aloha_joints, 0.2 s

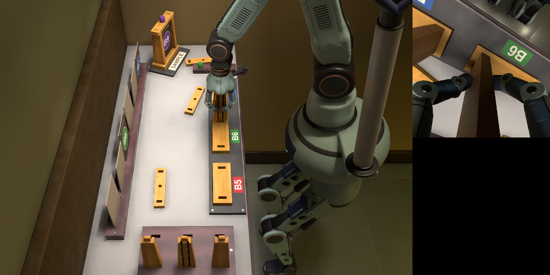R joints 10 7 137 2 28 -102, 295 -54 105, -1 -1 -100, -1 100 -1, 18, tips 0 -20 147, 14 8 146, -13 8 146. Torso joints 269. Base. Camera 336 952 1095, 0 -66 -75, -100 0 -1
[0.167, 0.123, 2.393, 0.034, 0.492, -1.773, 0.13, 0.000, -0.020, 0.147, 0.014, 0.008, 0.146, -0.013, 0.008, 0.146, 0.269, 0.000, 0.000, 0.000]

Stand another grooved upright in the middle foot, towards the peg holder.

[0.166, 0.152, 2.398, 0.037, 0.459, -1.774, 0.02, 0.000, -0.013, 0.144, 0.014, 0.004, 0.145, -0.013, 0.003, 0.145, 0.269, 0.000, 0.000, 0.000]
